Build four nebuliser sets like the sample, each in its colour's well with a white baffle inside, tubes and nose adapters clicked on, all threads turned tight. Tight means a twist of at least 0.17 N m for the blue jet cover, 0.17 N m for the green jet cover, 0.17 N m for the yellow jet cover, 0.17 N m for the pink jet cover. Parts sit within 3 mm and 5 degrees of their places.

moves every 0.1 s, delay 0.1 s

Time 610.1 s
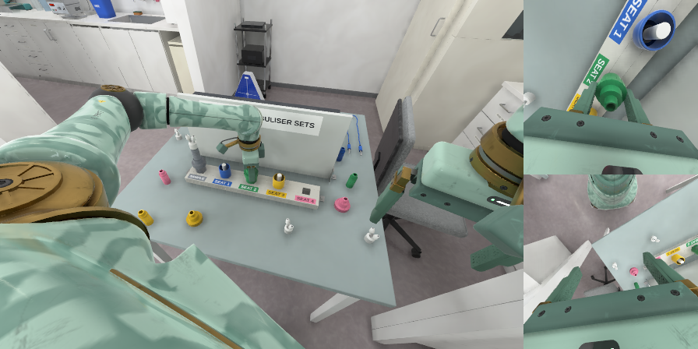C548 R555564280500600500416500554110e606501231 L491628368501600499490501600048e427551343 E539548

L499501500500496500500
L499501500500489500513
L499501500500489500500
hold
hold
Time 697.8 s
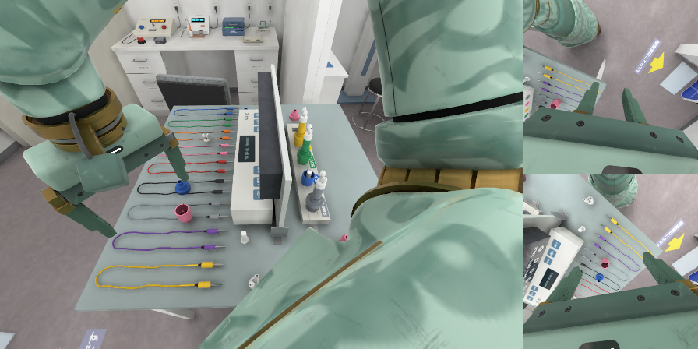C550 R458563293500600500437500422110e517477320 L398563230500600500403500474042e387517159 E455550

R494513515500495500492e494519520
R488524527500490500500e491528526
R485531535500486501495
R483535539501485501500
R483535540501485500495
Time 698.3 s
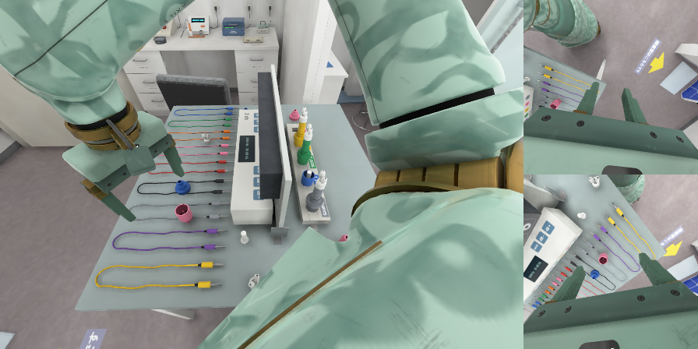C550 R453574305500600499450499413097e514488330 L398563230500600500403500474042e388517159 E455550

R482535540501484500500
R482535540500484501494
R482536540500484501500
R483536540501484501495
R482535540501484501500
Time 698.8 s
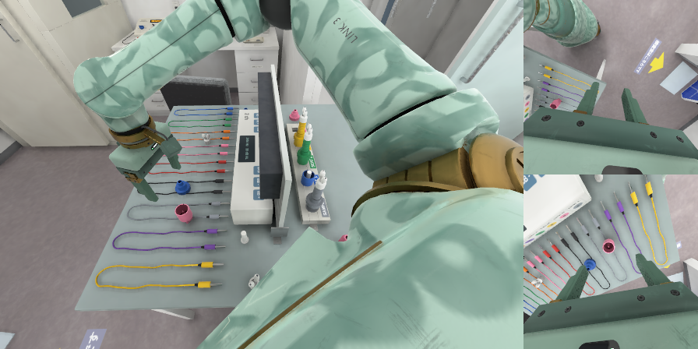C550 R444593325501600499477499403081e509508340 L398563230500600500403500474042e387517159 E455550

R482535540501485501495
R482536540501485501500
R482535540501484501495
R482534539501484501500
R483533536501486501500
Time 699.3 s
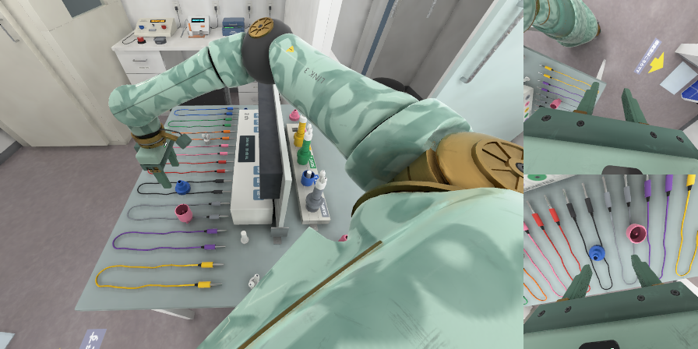C550 R435611346501600500504499400071e503529343 L398563230500600500403500474042e387517159 E455550

R487531526501490501500e484529488
R493526514501494501500
R497515506
R498506502
R499501500
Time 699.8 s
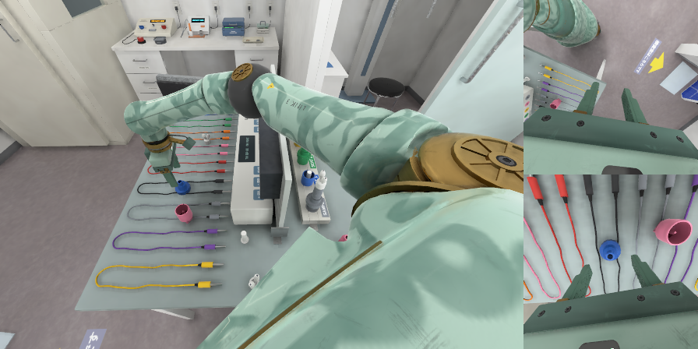C550 R431624356500600500517500401071e496543338 L398563230500600500403500474042e387517159 E455550

hold
hold
hold
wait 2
R501509500
R502519501500500500492
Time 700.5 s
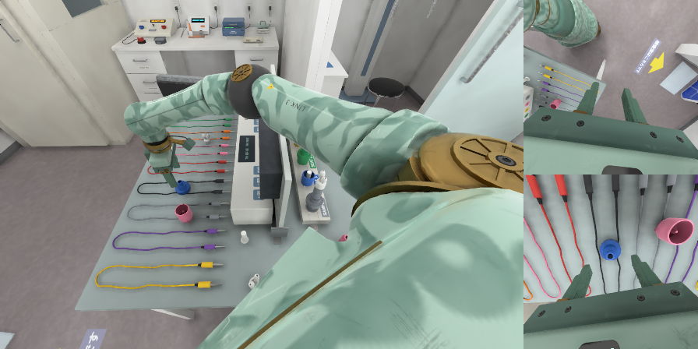C550 R431625356500600500517500401071e496543338 L398563230500600500403500474042e387517159 E455550

R502532500
R501538500500500500491
R501533500
R500521500
R500510500500500501500
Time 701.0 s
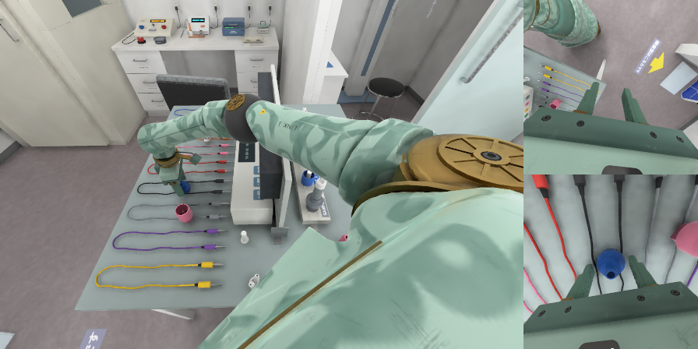C550 R432640356500600500517500401062e494554334 L398563230500600500403500474042e388517159 E455550

hold
hold
R501499500500500500479
hold
hold
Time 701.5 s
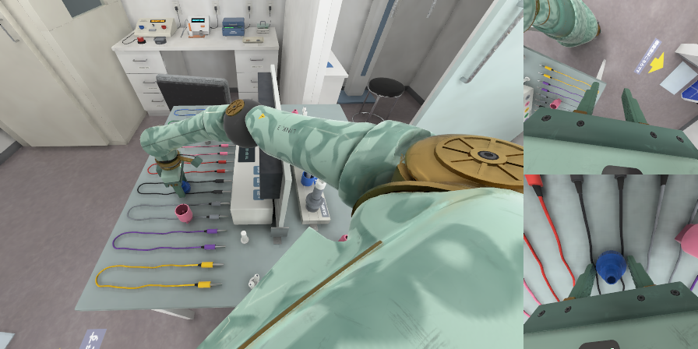C550 R432642356500600500517500401049e493556333 L398563230500600500403500474042e387517159 E455550

hold
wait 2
R501489499500499500500
R503478500
R513464503500496500500e519467523
R525457505500493500500
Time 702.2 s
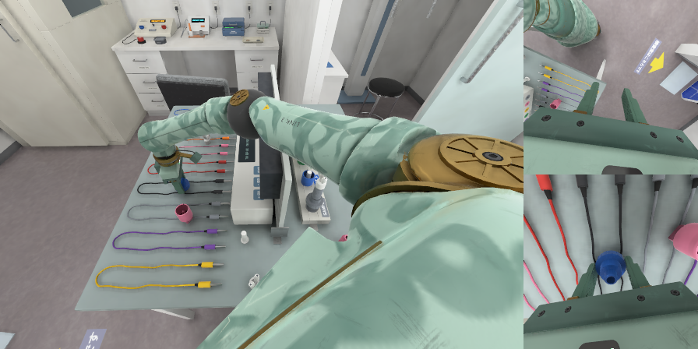C550 R433636356500600500519500402049e495553335 L398563230500600500403500474042e388517159 E455550

R534453507500491499500
R537453507499490499500
R537454507499490499500
R537454507500490499500
R537455507500489499500e541470510
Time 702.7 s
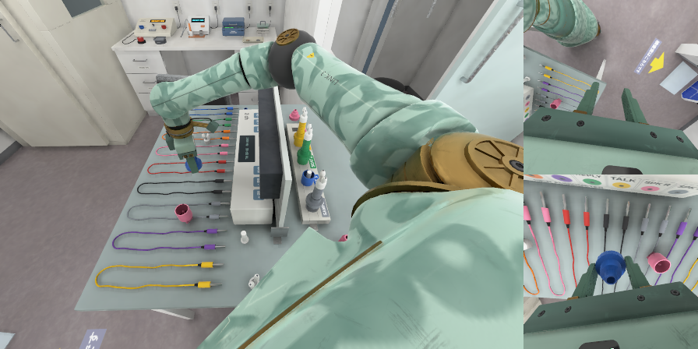C550 R450613359499600500534501406049e515534348 L398563230500600500403500474042e387517159 E455550

R537455507499489499500
R538455507499490499500
R539456507500490500500
R540457507500489499500
R541458508500489499500
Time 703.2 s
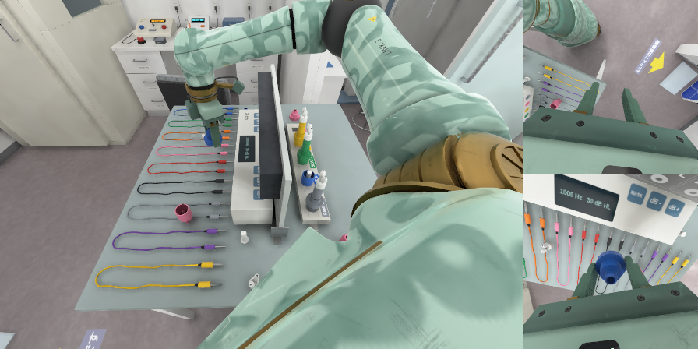C550 R469590363499600500551501414049e537521352 L398563230500600500403500474042e387517159 E455550

R542458508500490499500
R543459509500490499500
R544462510500489499500
R546466511500489499500
R550473513500489499500
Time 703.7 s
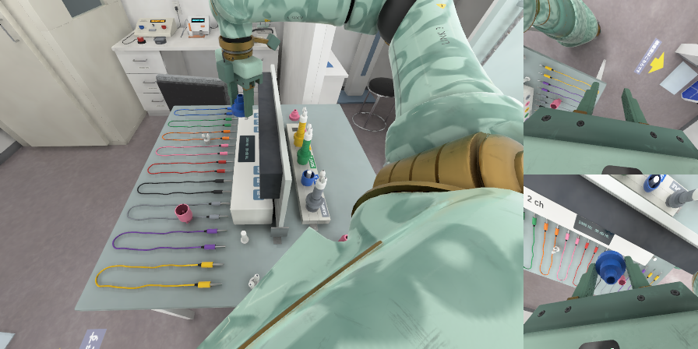C550 R490569367499600501567501425049e558516349 L398563230500600500403500474042e387517159 E455550

R553479516500489499500
R554489517500489499500
R554500517500489499500
R550517514500489499500
R543532510500489499500
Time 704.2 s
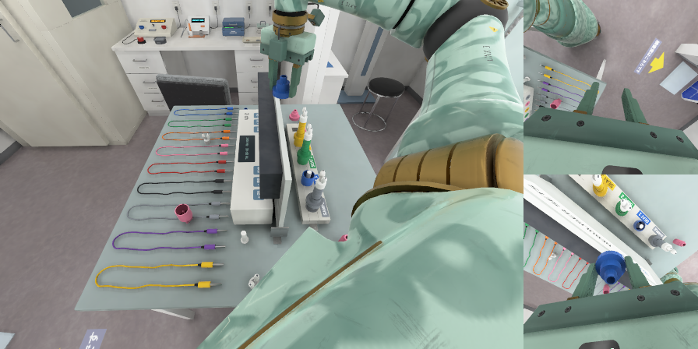C550 R517564375499600500580501440049e578522344 L398563230500600500403500474042e387517159 E455550

R534544502500490499500
R526550494500490500500
R521551486500490500500
R519551481500489500500
R517550478500489500500
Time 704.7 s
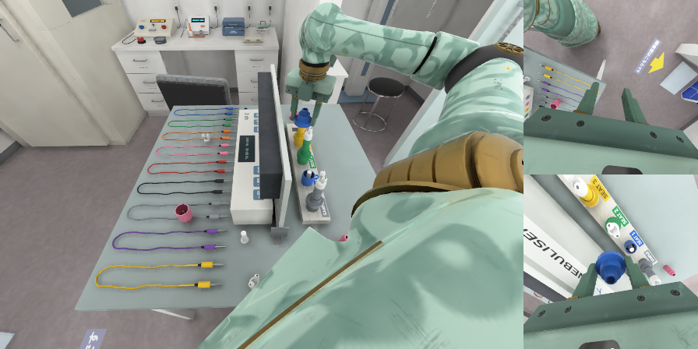C550 R532587372500600500590500456049e592535336 L398563230500600500403500474042e387517159 E455550

R516549476500490500500e517517481
R515548474500490500500e517514482
R513546475500491500500e513509485
R509539481500493500500e508501492
R505529489e502496499
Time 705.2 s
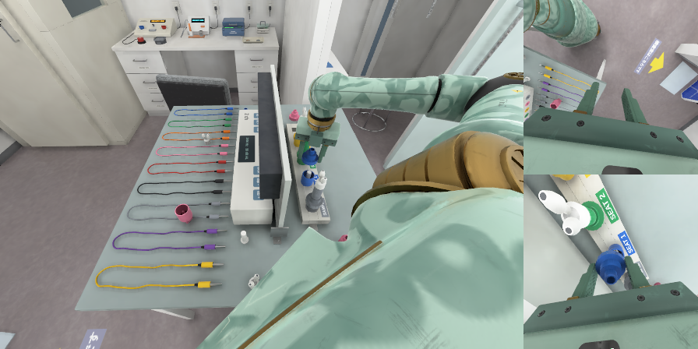C550 R540613360501600500596499472049e601543327 L398563230500600500403500474042e387518159 E455550

R502517496
R500507499
hold
R500500500500499500500
hold
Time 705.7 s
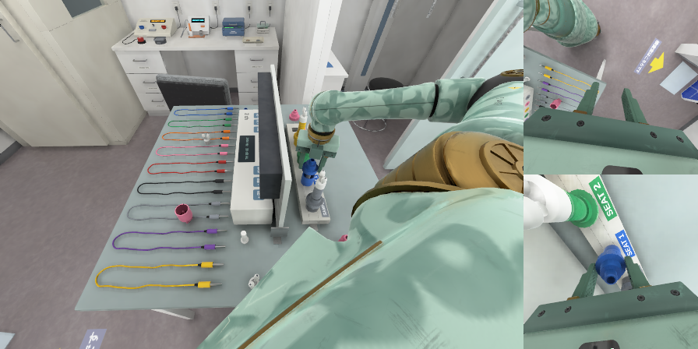C550 R540619358500600500597500474049e601541327 L398563230500600500403500474042e387517159 E455550

R500500500500500500500
hold
hold
R501504497499500500500
R501509496
R501512497499500500500
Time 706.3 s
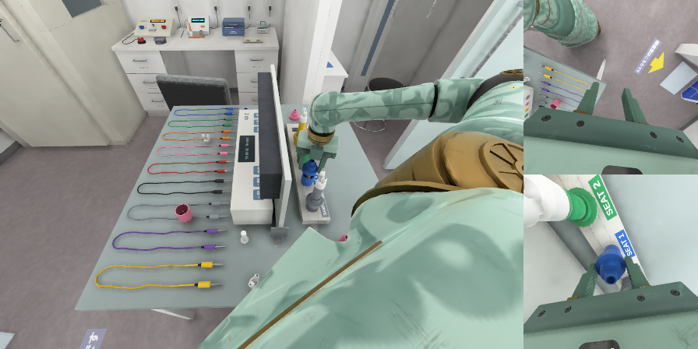C550 R541620357500600499597499475049e601541327 L398563230500600500403500474042e387517159 E455550

R501513499
R500511500
R500508499
R500504500
hold
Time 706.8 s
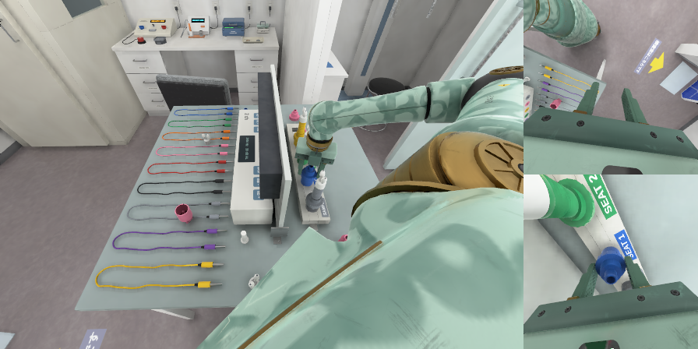C550 R541625357501600499597499475049e600541329 L398563230500600501403500474042e387517160 E455550

hold
hold
R500502500501500500500
R500502500501504500500
R500502500501520500500
R501502500501538501500
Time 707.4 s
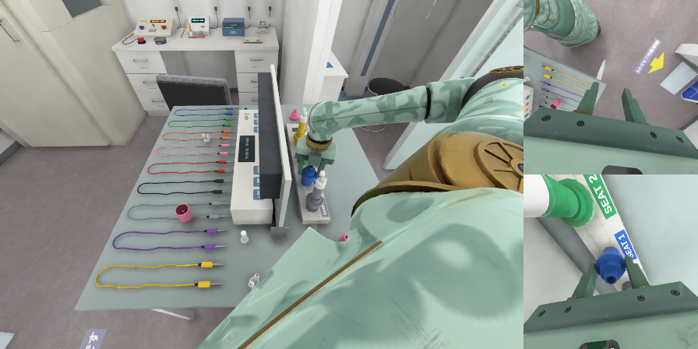C550 R541625357501600500596499473049e599541329 L398563230500600500403500474042e387517160 E455550

R501502500500548501500
R501502500500550501500
R500502500500551500500
R500502500500551500500
R500502500499551501500
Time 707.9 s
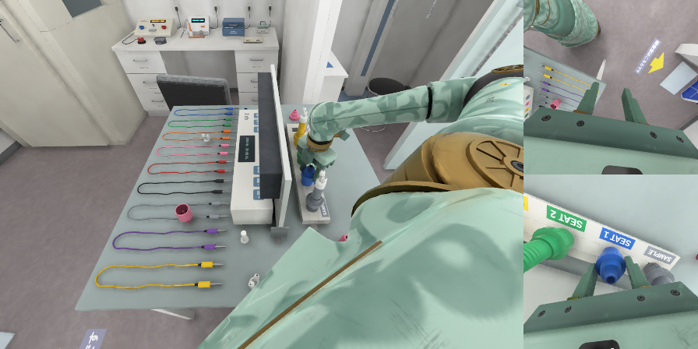C550 R541625357501600501549500413049e600540329 L398563230500600500403500474042e387517160 E455550

R501502500500550501500
R501502500500551501500
R500502500500551500500
R500502500499551500500
R500502500500548500500
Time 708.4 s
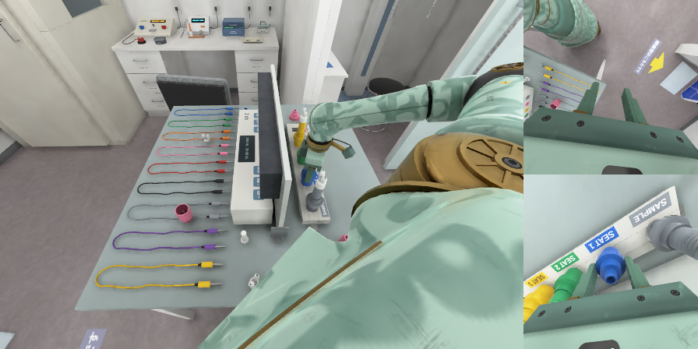C550 R541625357501600501463501407049e599540329 L398563230500600500403500474042e387517160 E455550

R501502500500535501500
R501502500500521501512
R501502500500510500500
hold
hold
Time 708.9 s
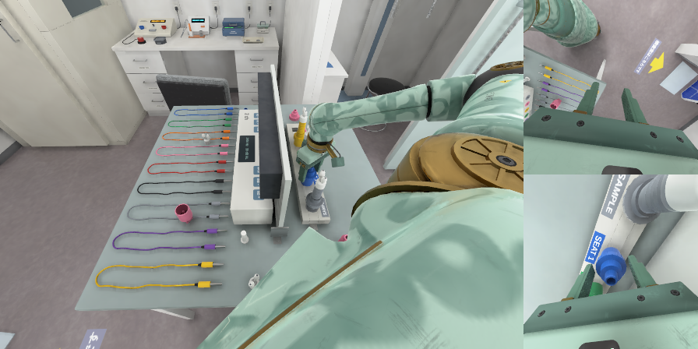C550 R541626357501600500421501439061e599539330 L398563230500600500403500474042e387517159 E455550

R499499500500496500500e501502497
R500499500500479500500e501503498
R500499500500461500500
R500500499500450500500
R500500499500448500500
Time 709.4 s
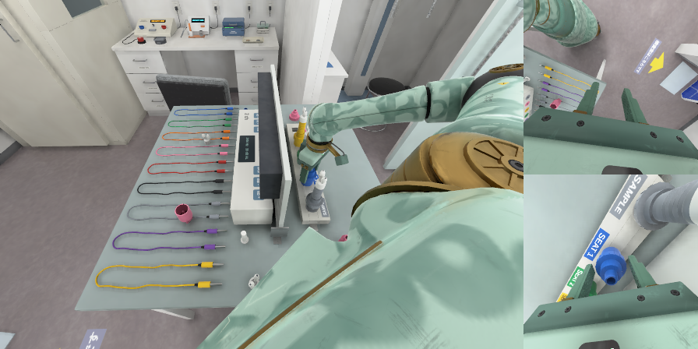C550 R541626357501600500440501420061e599540329 L398563230500600500403500474042e387517159 E455550

R500500500501448500500
R500499501501448500500
R501500500500447499500
R500500500500448499500
R500500499501448500500e500502499
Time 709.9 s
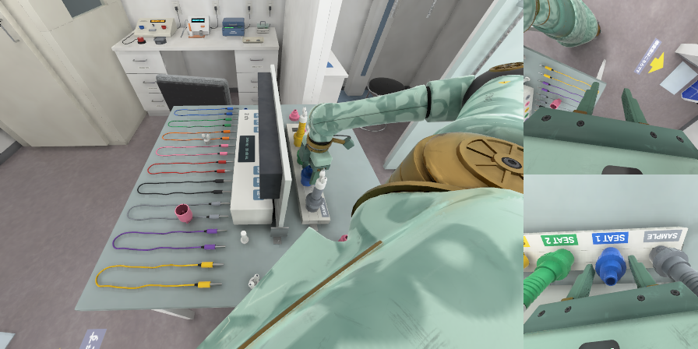C550 R541626357501600500530500404061e599540330 L398563230500600500403500474042e387517159 E455550

R500499499501450500500
R500499500500463500500
R501500500500479500500
R500500500500492500500
hold
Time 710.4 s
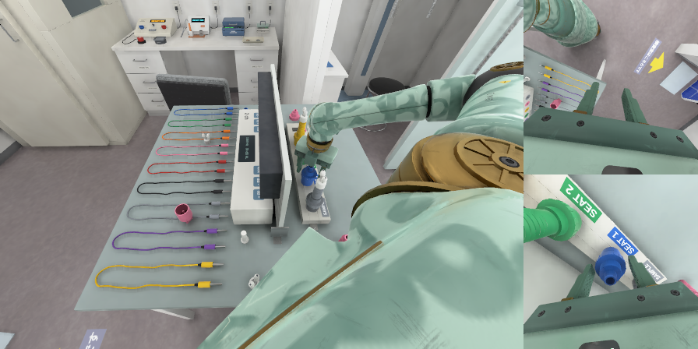C550 R541626357500600500585500448061e599540329 L398562230500600500403500474042e387517159 E455550

R500499500500500500500
R500500500500500500480
hold
hold
hold
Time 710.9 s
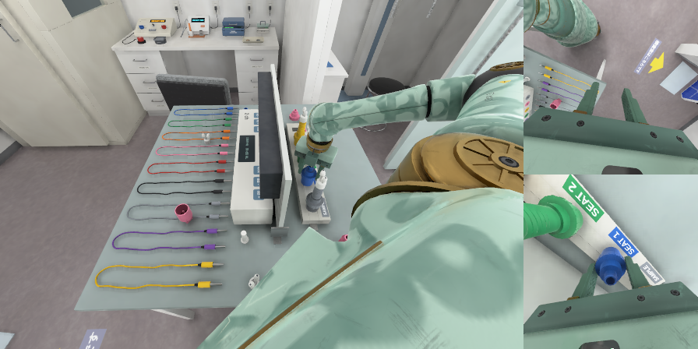C550 R541626357500600500586500450048e599540329 L398562230500600500403500474042e387517159 E455550

R501499500500504500500
R501500500500521500500
R501500500500540500490
R500500500500550500500
R500500500500552500500e500503499 Le499500500
